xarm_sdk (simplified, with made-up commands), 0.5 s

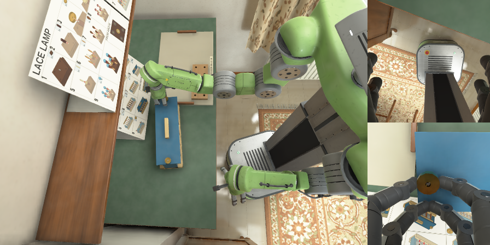R 567 -369 153, 1 0 -100, 18 98 0, 21, tips 18 -19 146, 18 18 146, -18 5 146, -18 -5 146. L 374 119 178, 1 0 -100, 0 -100 0, 126, tips 18 74 147, 18 -74 147, -18 -74 147, -18 74 147. Base. Camera 514 168 1213, -2 -34 -94, -96 27 -8
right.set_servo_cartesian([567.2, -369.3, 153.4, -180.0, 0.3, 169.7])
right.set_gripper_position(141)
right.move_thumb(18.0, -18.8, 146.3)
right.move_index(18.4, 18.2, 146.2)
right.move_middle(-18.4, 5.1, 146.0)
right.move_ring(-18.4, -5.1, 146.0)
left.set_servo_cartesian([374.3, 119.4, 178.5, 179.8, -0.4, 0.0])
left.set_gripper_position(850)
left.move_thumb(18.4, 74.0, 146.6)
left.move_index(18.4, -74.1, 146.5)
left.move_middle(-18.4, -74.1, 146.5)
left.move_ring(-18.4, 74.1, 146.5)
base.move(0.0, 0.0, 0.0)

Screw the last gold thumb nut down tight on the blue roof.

right.set_servo_cartesian([555.7, -381.7, 153.5, -180.3, -0.2, 111.7])
right.set_gripper_position(42)
right.move_thumb(18.4, -3.2, 140.1)
right.move_index(18.4, -3.9, 137.0)
right.move_middle(-18.4, -17.6, 133.2)
right.move_ring(-18.4, 17.6, 133.2)
left.set_servo_cartesian([373.8, 119.4, 178.5, 179.8, -0.4, 0.0])
base.move(0.0, 0.1, 0.0)
